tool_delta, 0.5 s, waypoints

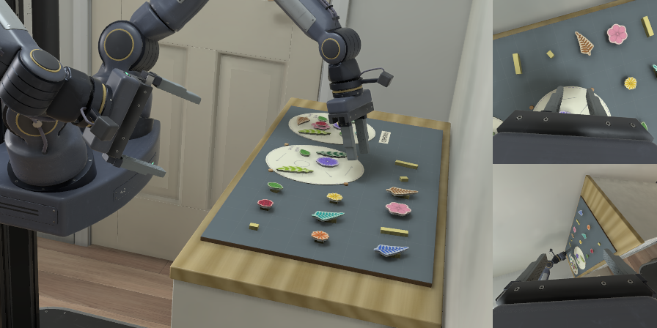R -74 406 1036, 80 42 42, -37 91 -20, 110. L 283 582 1470, 27 94 -20, -59 0 -81, 44. Base. Camera 653, 3 39 92, 100 -8 0

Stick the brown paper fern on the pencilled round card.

R501500500500500500500 L587526544521503444500 B500500500
